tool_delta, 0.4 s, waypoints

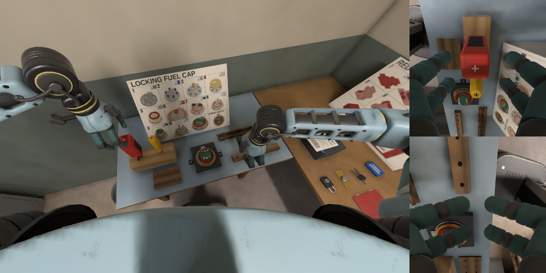R 165 515 214, -1 100 0, 27 1 -96, 13, tips 19 -15 109, 19 14 109, -19 15 109, -19 -14 109. L -276 382 223, -1 100 0, -28 0 96, 59, tips 19 39 131, 19 -37 131, -19 -37 131, -19 37 131. Base. Head 0 60. Camera 633, 0 87 50, 100 0 0

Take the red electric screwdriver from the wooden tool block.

R514507502499501500499t500499501i500500500m500500500r500500500 L492498506500499499503t500501500i500498500m500498500r500502500 B500500500
